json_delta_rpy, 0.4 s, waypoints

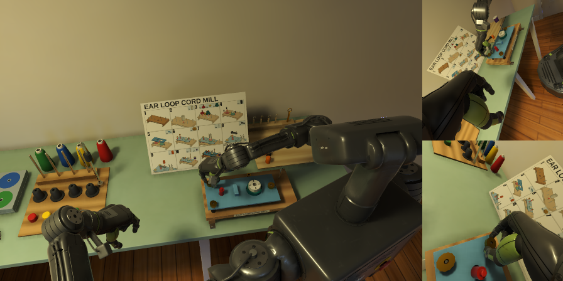R 471 104 859, 0 1 -100, 92 40 0, 9, tips 16 30 124, 15 64 125, 7 44 65, -10 41 58, -21 41 52. L 332 432 996, -1 -1 -100, -40 92 0, 25, tips 15 -19 125, 15 -74 125, 7 -44 74, -10 -40 66, -21 -39 60. Base. Camera -144 405 1770, 63 -32 -71, -48 -87 -3

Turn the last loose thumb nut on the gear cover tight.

{"right": {"position": {"x": -0.6, "y": -1.2, "z": -0.6}, "rotation": {"roll": -0.8, "pitch": 0.1, "yaw": -47.7}, "grip": 0.00, "thumb": {"thumb_x": 0.3, "thumb_y": 12.5, "thumb_z": -3.9}, "index": {"index_x": 2.3, "index_y": -17.9, "index_z": -6.1}, "middle": {"middle_x": 0.0, "middle_y": 1.0, "middle_z": -2.0}, "ring": {"ring_x": -0.4, "ring_y": 1.9, "ring_z": -2.0}, "little": {"little_x": 0.0, "little_y": 1.0, "little_z": -1.0}}, "left": {"position": {"x": -0.1, "y": -0.2, "z": 0.2}, "thumb": {"thumb_x": 0.3, "thumb_y": -0.4, "thumb_z": -0.3}, "index": {"index_x": 0.0, "index_y": -0.1, "index_z": 0.0}, "middle": {"middle_x": 0.0, "middle_y": 0.0, "middle_z": 0.1}, "ring": {"ring_x": -0.1, "ring_y": 0.1, "ring_z": -0.8}, "little": {"little_x": -0.5, "little_y": 0.1, "little_z": -0.4}}, "base": {"forward": 0.0, "left": -0.2, "turn_left": 0.0}}
